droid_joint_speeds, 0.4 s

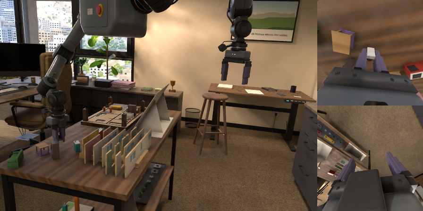R joints -34 127 9 125 -49 9 143, 367 -388 402, 0 0 -100, 0 -100 0, 94. L joints -22 37 -108 91 52 -48 -13, -202 173 50, 0 0 -100, 97 25 0, 23. Torso joints 689. Base. Camera -552 -998 544, 62 74 -25, 78 -63 5

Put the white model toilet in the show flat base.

[0.00, 0.00, 0.00, 0.00, 0.00, 0.00, 0.00, 0.00, 0.00, 0.02, -0.02, 0.06, 0.06, -0.02, -0.06, 0.99, 0.001, 0.000, 0.000, 0.000]
